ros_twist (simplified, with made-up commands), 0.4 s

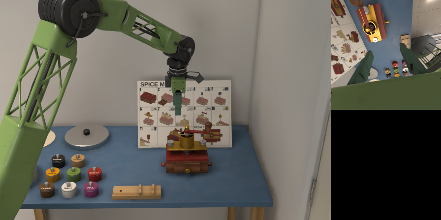R 824 -86 300, 0 1 -100, -75 -66 -1, 70. Base. Camera -285 -900 1002, 70 55 -46, 61 -79 -1

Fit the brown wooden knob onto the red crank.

twist: {linear: {x: -0.087, y: 0.038, z: 0.027}, angular: {x: -0.03, y: -0.03, z: 0.00}}
gripper: {position: 0.070}
cmd_vel: {linear: {x: 0.000, y: 0.000}, angular: {z: 0.000}}
